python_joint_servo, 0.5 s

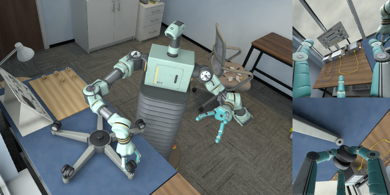R joints 80 31 -79 85 108 -90 26, 606 -113 110, 20 27 -94, 57 75 34, 39, tips 0 -20 145, 28 15 146, -28 16 146. L joints 23 53 8 144 -144 70 -85, 477 249 366, 88 -47 -8, -47 -88 -4, 142, tips 0 82 147, 71 -41 147, -71 -41 147. Torso joints 342. Base. Camera 1278 -48 1172, -75 -4 -66, -16 98 12
right.servo_j([1.397, 0.547, -1.379, 1.490, 1.878, -1.563, 0.460])
right.gripper.move(0.039)
right.move_thumb(0.000, -0.020, 0.145)
right.move_index(0.028, 0.015, 0.146)
right.move_middle(-0.028, 0.016, 0.146)
left.servo_j([0.409, 0.931, 0.133, 2.521, -2.508, 1.224, -1.481])
left.gripper.move(0.142)
left.move_thumb(0.000, 0.082, 0.147)
left.move_index(0.071, -0.041, 0.147)
left.move_middle(-0.071, -0.041, 0.147)
torso.move(0.342)
base.move(0.000, 0.000, 0.000)

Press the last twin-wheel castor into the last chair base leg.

right.servo_j([1.385, 0.564, -1.381, 1.521, 1.865, -1.554, 0.470])
right.gripper.move(0.024)
right.move_thumb(0.000, 0.002, 0.134)
right.move_index(-0.007, -0.001, 0.126)
right.move_middle(0.008, -0.001, 0.126)
